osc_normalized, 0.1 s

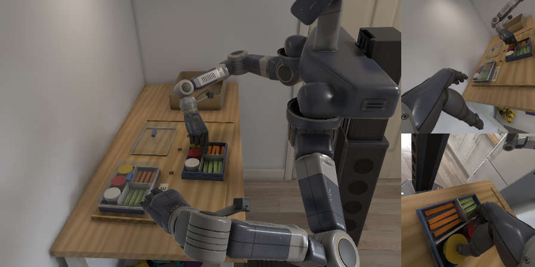R 423 -125 70, 2 -3 -100, -54 84 -4, 43, tips 15 6 124, 15 85 126, 6 43 73, -10 40 65, -21 39 59. L 401 439 248, 26 -31 -91, -59 70 -41, 96, tips 15 12 123, 21 -106 124, 4 -106 125, -13 -107 122, -28 -104 102. Base. Camera 231 926 788, 15 -84 -52, -99 -14 -6

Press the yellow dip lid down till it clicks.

[0.004, -0.003, 0.048, 0.000, 0.000, 0.000, 0.21, 0.000, 0.000, 0.000, 0.000, 0.000, 0.000, 0.000, 0.000, 0.000, 0.000, 0.000, 0.000, 0.000, 0.000, 0.000, 0.007, -0.002, -0.002, 0.000, 0.000, 0.000, -1.00, 0.000, 0.000, 0.000, 0.000, 0.000, 0.000, 0.000, 0.000, 0.000, 0.000, 0.000, 0.000, 0.000, 0.000, 0.000, 0.000, 0.000, 0.000]
